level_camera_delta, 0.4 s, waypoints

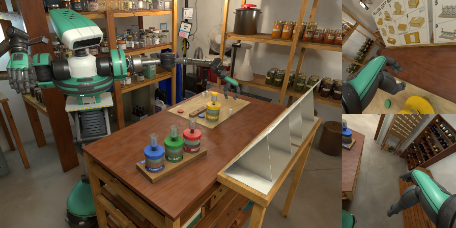R -606 329 921, 0 100 0, 31 0 -95, 96, tips 15 -12 123, 21 106 124, 4 106 125, -13 107 122, -28 104 102. L 360 518 1262, 0 100 0, -100 0 -6, 33, tips 15 -23 124, 24 -71 126, 6 -71 125, -10 -40 66, -22 -39 60. Base. Camera 686, 0 45 89, 100 0 0

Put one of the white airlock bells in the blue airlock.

R500500500 L537600595499493500501t500500500i500500500m500500500r500500500l500500500 B500500500
